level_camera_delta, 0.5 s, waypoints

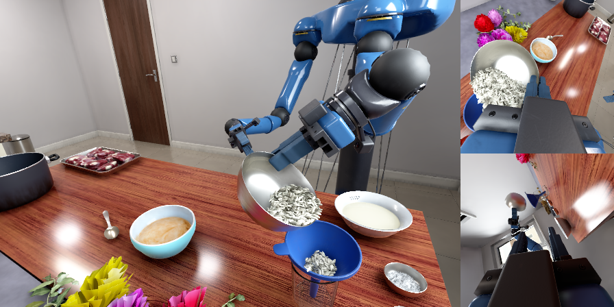R 42 294 777, 21 6 -98, 36 92 14, 45. L 76 178 401, -78 62 10, 4 -12 99, 6. Camera 422, -2 37 93, 100 6 0

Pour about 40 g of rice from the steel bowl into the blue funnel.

R500500500 L493516508480504472494
